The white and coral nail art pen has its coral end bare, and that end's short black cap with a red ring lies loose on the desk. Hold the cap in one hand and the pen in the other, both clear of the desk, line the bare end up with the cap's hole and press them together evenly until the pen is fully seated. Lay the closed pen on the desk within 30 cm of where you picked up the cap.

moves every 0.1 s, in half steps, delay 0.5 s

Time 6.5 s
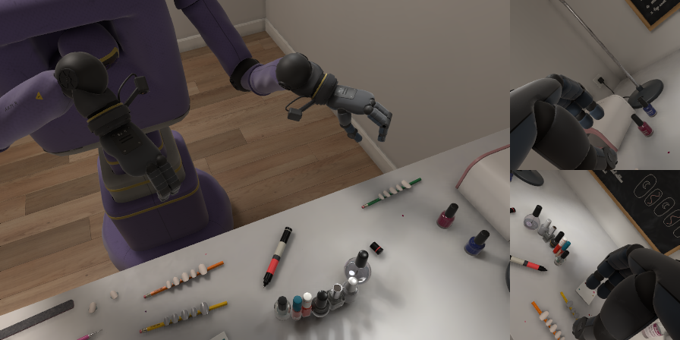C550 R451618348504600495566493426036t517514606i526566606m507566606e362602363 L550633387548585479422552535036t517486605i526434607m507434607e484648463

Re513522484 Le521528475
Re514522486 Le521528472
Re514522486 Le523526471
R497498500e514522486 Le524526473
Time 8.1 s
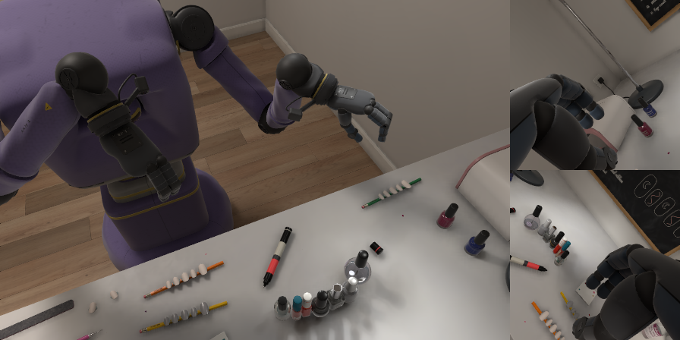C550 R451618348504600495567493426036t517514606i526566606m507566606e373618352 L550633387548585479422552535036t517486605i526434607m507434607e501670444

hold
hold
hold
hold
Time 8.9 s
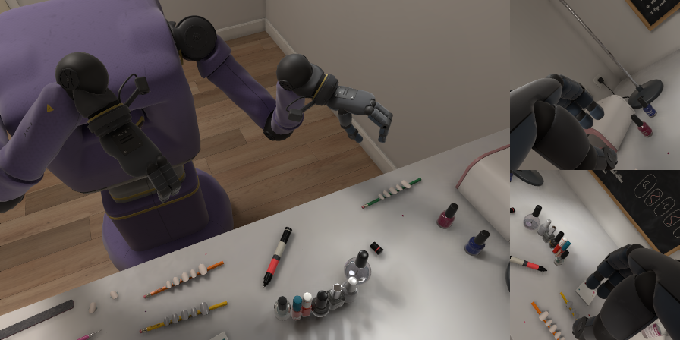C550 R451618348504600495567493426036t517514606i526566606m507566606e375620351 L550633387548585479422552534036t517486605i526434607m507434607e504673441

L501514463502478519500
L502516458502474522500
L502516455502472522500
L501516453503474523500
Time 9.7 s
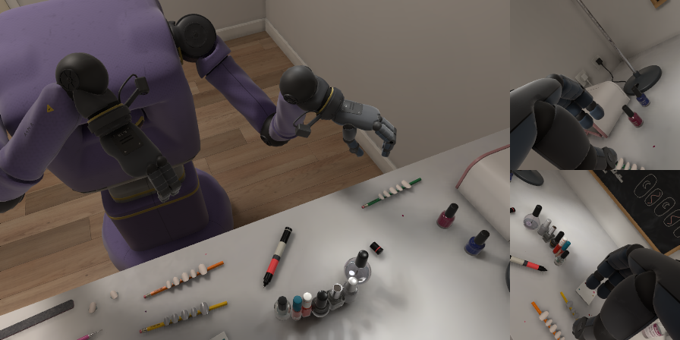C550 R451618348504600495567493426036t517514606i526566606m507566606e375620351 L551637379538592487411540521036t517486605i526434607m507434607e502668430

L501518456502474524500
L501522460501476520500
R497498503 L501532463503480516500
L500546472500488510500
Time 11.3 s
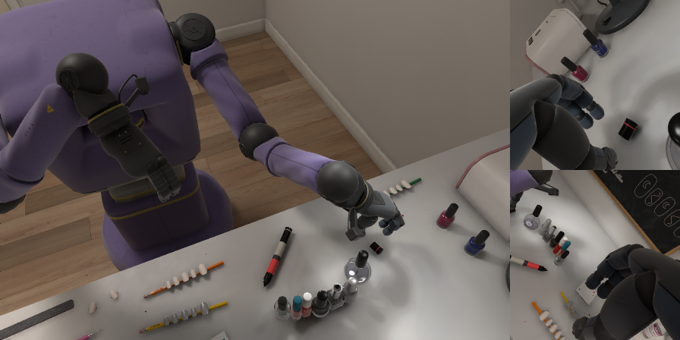C550 R451618348504600495567493426036t517514606i526566606m507566606e375621350 L552667351500600501403500477036t517486605i526434607m507434607e492654406

L511518481
L504518489t500500501i500501500
L502518496t500491499i500506498m500503499
L498518501t500497500i500503500m500503500
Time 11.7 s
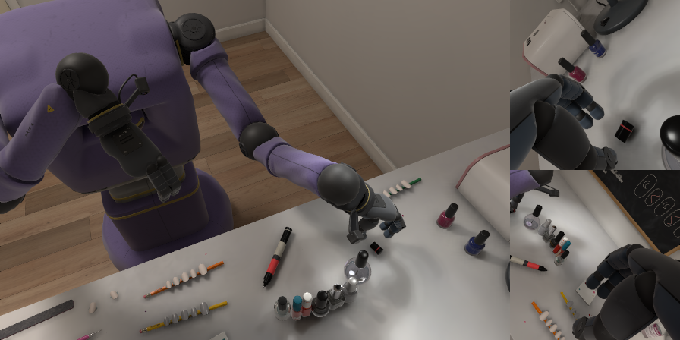C550 R451618348504600495567493426036t517514606i526566606m507566606e375621350 L553668350500600500403500477036t517486605i526434607m507434607e492652405

L497514503t501488498i500509498m500505499
L497510503t500500501i500501500m500500501
Lt500502500i500499500
Lt499506501i500497501
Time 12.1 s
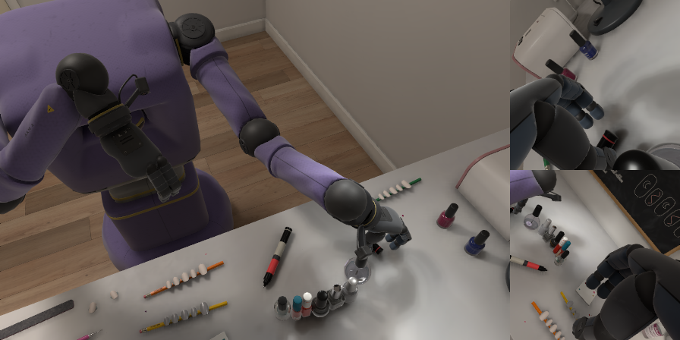C550 R451618348504600495567493426036t517514606i526566606m507566606e375621350 L556673345500600500403500475036t517486605i526434607m507434607e492647403

Lt499506501
hold
Lt500504500m500498500
Li500498500
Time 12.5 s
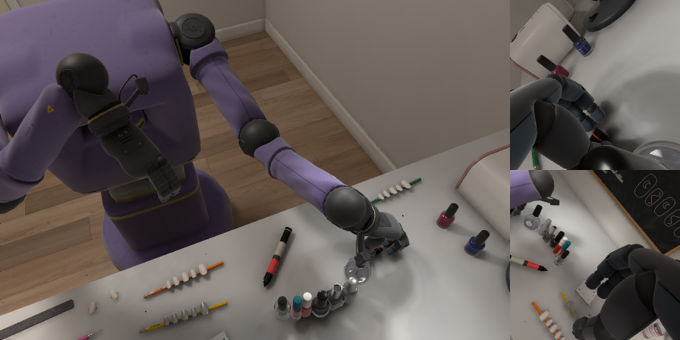C550 R451618348504600495567493426036t517514606i526566606m507566606e375621350 L556676345500600500403500475022t517478605i526440606m507440606e492648403

hold
Lt500496500i500504500m500504500
L497498503
Lt500495500
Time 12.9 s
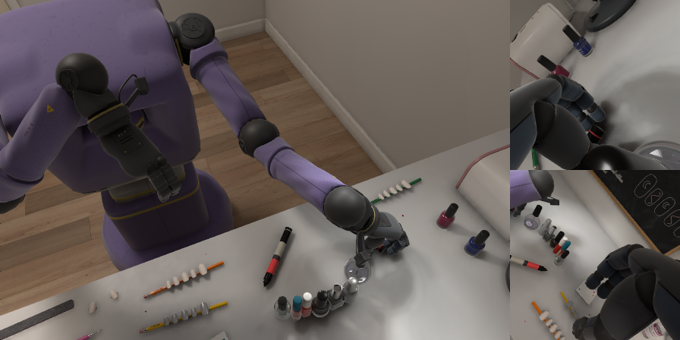C550 R451618348504600495567493426036t517514606i526566606m507566606e375621350 L556676345500600500403500475028t517482606i526438607m507438607e492648403

L498496504t500495500i500505500m500505500
L497496505i500505500m500505500
Lt500496500i500505500m500505500
Lt500496500i500505500m500505500
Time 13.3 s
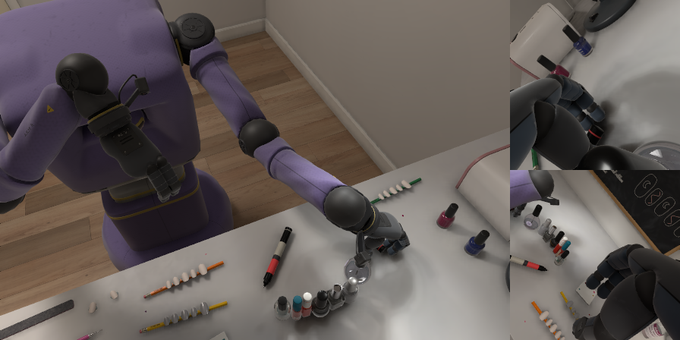C550 R451618348504600495567493426036t517514606i526566606m507566606e375621350 L556676345500600500403500475029t517483605i526438606m507438606e492648403

Lt500496500i500505500m500505500
Lt500495500i500505500m500505500
Lt499500500i500505500m500499500
Li500505500m500499500
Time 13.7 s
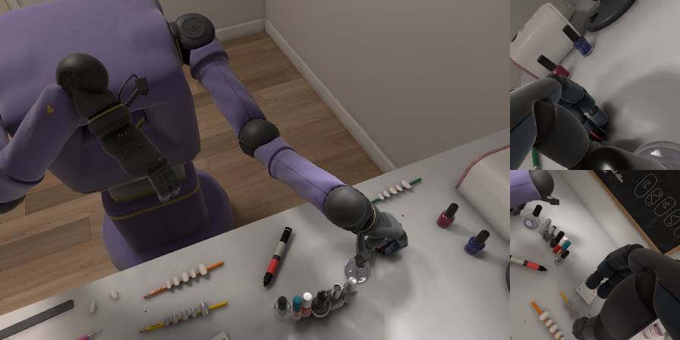C550 R451618348504600495567493426036t517514606i526566606m507566606e375621350 L556676345500600500403500475018t517478606i526445606m507445606e492648403

L497494503i500506500
L494484502
L487466503500504500500t500499500
L477444503500508500500t500494499i500503499m500502499
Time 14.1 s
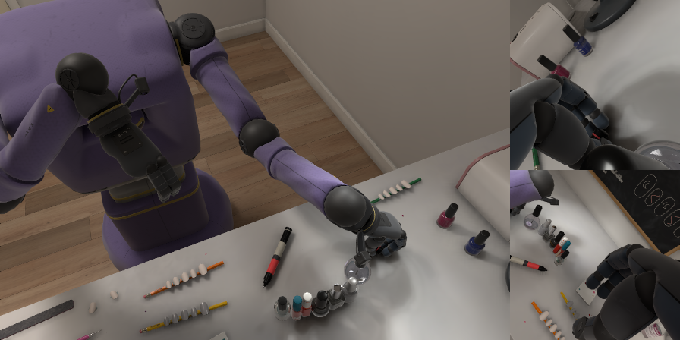C550 R451618348504600495567493426036t517514606i526566606m507566606e375621350 L556676345500600500403500475011t517476606i526449607m507449607e492648403

L464426503500514500500t501490497i500506497m500503498
L453414502500518500500t501486496i500508496m500505498
L444418504500522500500i500508496
L438426503500524500500
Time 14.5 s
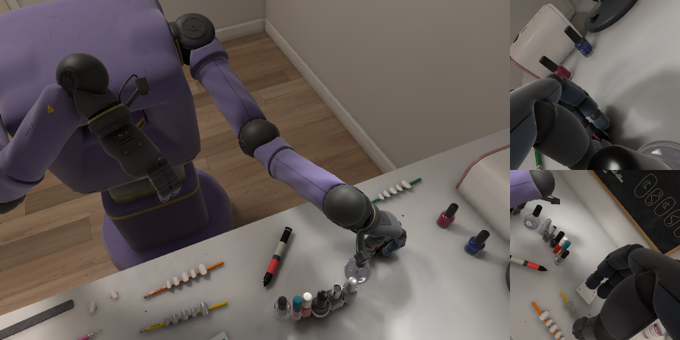C550 R452618348504600495567493426036t517514606i526566606m507566606e375621350 L555674345500600500403500475012t517478606i526450607m507450607e492648403

L438444503500528500500
L436466503500532500500t498489497m500505498
L433486503500534500500
L431494504500534500500
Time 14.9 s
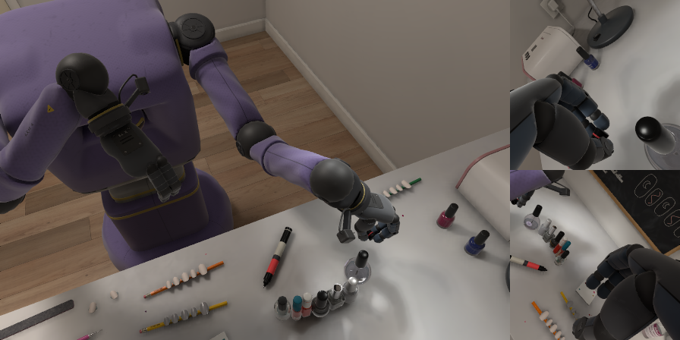C550 R451618348504600495567493426036t517514606i526566606m507566606e375621350 L547658345500600500401500487008t518475605i526451607m507451607e490649402

L431496504500534500500
L430498502501536502500e467526501
L430498502501536502500e452524495
L430498502500534500500e444522491
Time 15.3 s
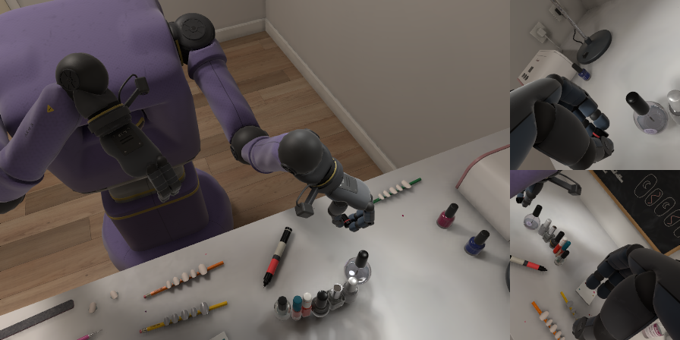C550 R451618348504600495567493426036t517514606i526566606m507566606e375621350 L534649346500600499400501509008t518475605i526451607m507451607e487652402

L431498504500536500500e443520492
L433498503500536500500e444516494
L433502503500532500500e448516499
L436514503500526500500e457522507
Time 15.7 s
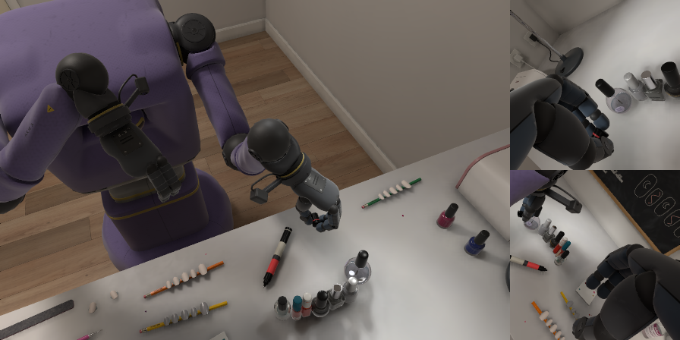C550 R451618348504600495567493426036t517514606i526566606m507566606e375621350 L519649346500600500407500536008t518475605i526451607m507451607e481660403

L441532504500518500500t497489497e474532518
L448550503500510500500e491542533
L453562502500504500500e508546545
L453566502e519544549
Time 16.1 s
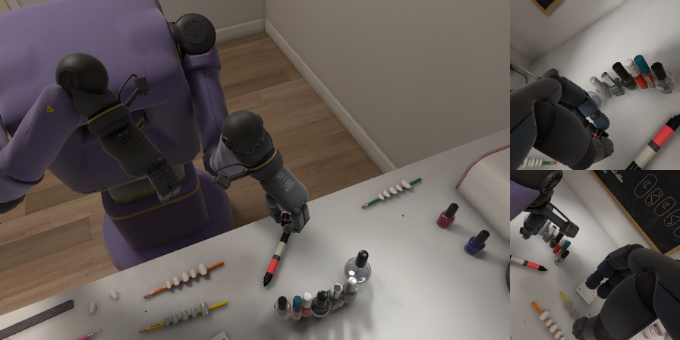C550 R451618348504600495567493426036t517514606i526566606m507566606e375621351 L504649347500600499420501559008t518475605i526451607m507451607e468664402

L458564503e525538547
L467558504e527528540
L477546503e521520532
L487532503e508512519
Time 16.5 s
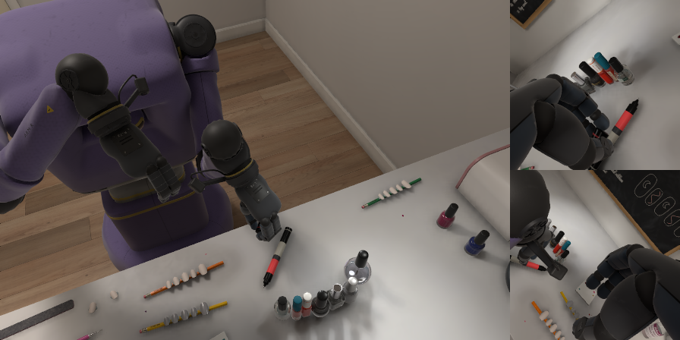C550 R451618348504600495567493426036t517514606i526566606m507566606e375621350 L492658347501600500427501568008t518475605i526451607m507451607e462672407

L494518502
L496510501
L498504501
hold
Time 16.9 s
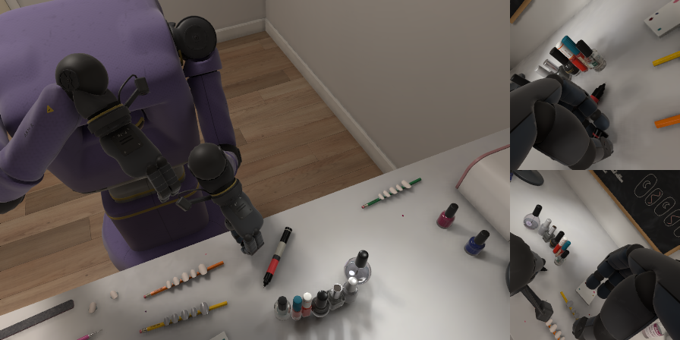C550 R451618348504600495567493426036t517514606i526566606m507566606e375621350 L484672347501600500427501569008t517475605i526451607m507451607e467680417

L498500501501500502500
Lt496489497i500508496m500504498
hold
Lt498494498i500504498m500502499
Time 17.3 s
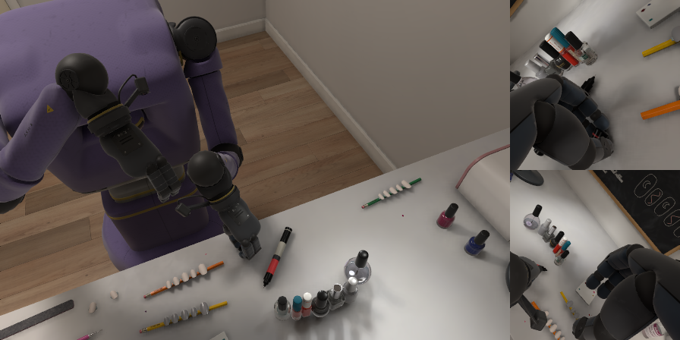C550 R451618348504600495567493426036t517514606i526566606m507566606e375621350 L482676347501600499427501569008t517475605i526451606m507451606e468683420

Lt501500500i500500501m500500501
Lt500502500i500498500m500498500
Lt500504500i500495500m500495500
Lt500509500i500485500m500489500
Lt499514500i500483500m500482500
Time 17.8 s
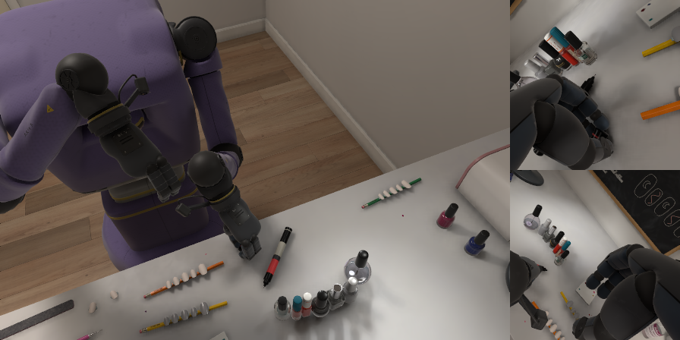C550 R451618348504600495567493426036t517514606i526566606m507566606e375621351 L482676347500600500427500569008t517475605i526451606m507451606e467682420

Lt499514499i500485500m500482499
Lt499507500i500488500m500485499
Lt500498500i500493500m500490499
Lt500495500
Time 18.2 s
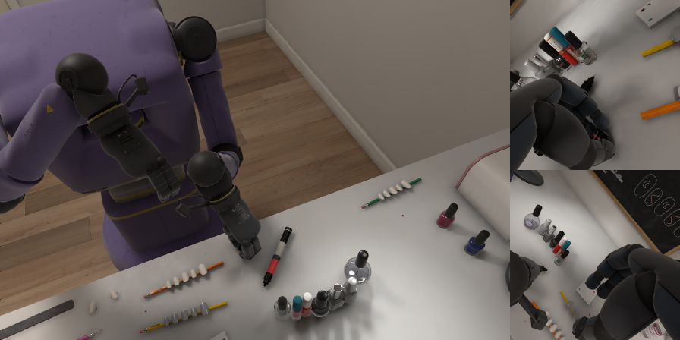C550 R451618348504600495567493426036t517514606i526566606m507566606e375621351 L482676347500600500427500569013t518478606i526450606m507450606e467682420

Lt500494500
Lt501481498i500513499m500507500
Lt503469492i500523495m500513499
Lt503466489i500526493m500515498
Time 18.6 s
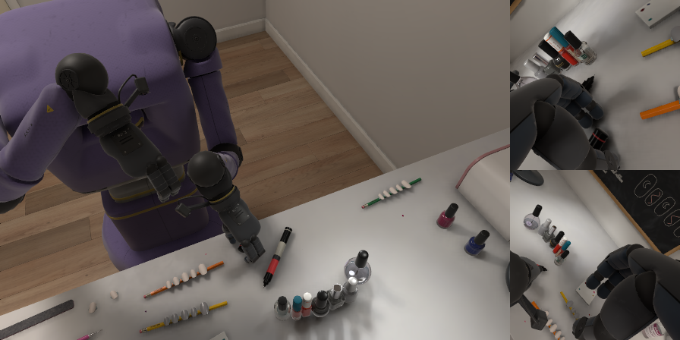C550 R451618348504600495567493426036t517514606i526566606m507566606e375621350 L482677347500600500427500569043t517491605i526432606m507432606e467683420

Lt499510501i500498501m500498501
Lt498522505m500492503
Lt496526504m500490502
Lt499512501i500495501m500492502
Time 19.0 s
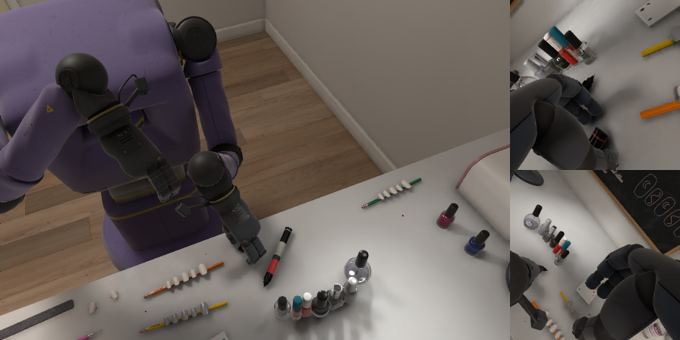C550 R451618348504600495567493426036t517514606i526566606m507566606e375621351 L482677347500600500427500569041t517486605i526429606m507429606e467682420

Lt500504500
Lt500498500m500495501
L500494500m500496501
L500488500t500498500
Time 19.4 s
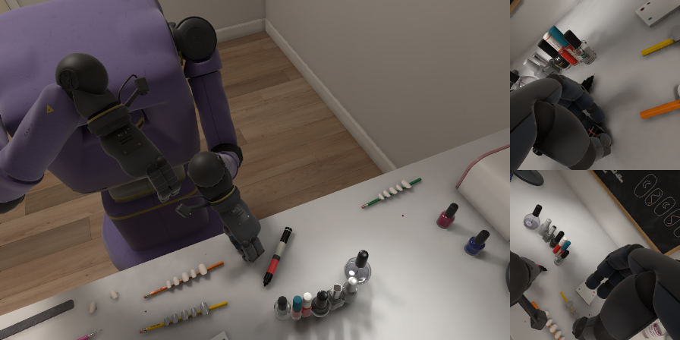C550 R451618348504600495567493426036t517514606i526566606m507566606e375621350 L482677347500600500427500569022t518476604i526438605m507438605e467683420

R497498497 L500474503m500499500
R497498487e489494493 L503456503i500502500m500502500
R498502468e477486488 L508440501499496498500e488474463
R499504444e468476482 L517430499499492498500e447466447
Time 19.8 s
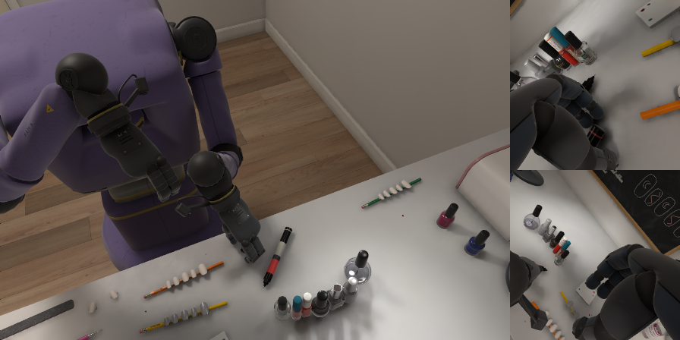C550 R451618348504600495567493426036t517514606i526566606m507566606e375621351 L482676347500600500427500569039t517487605i526433607m507433607e467682420

R497506426e461468480 L526434500500486500500e438462445
R496508416e466474484 L533446499500478500500e460460453
R498506430e481488492 L540462499502472499500e485464466
R500502464 L544476498502470499500e504472476
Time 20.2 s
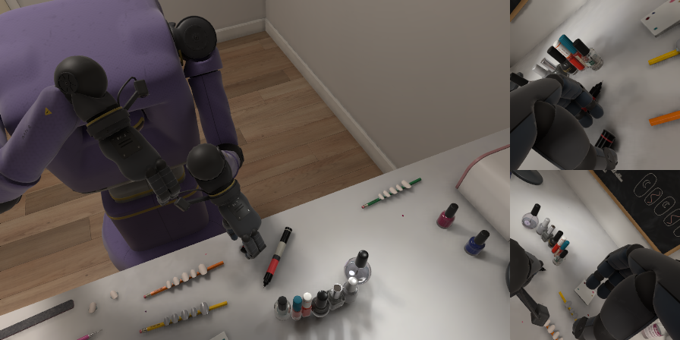C550 R451619346504600495567493426036t517514606i526566606m507566606e374620350 L483670347500600500427500568037t517486605i526433607m507433607e468680417

R499496508 L543492499500472500500e520484489
R499490552 L538510500499476498500e531498503
R500486580e505492503 L534528501499484498500e537512517
R501486587e503474503 L527544502e541522529
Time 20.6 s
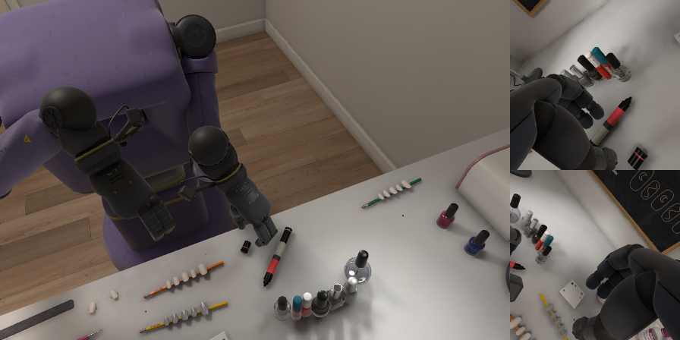C550 R451621329504600495566494426036t517514606i526566606m507566606e367614346 L490657347500600499419500558036t517486605i526434607m507434607e458673407

R498488574e498464504 L521546501e537522530
R497490551e495466504 L513534500500500500500e526516523
R498494530e497478503 L506518501e514508512
Re498492501 L501506502
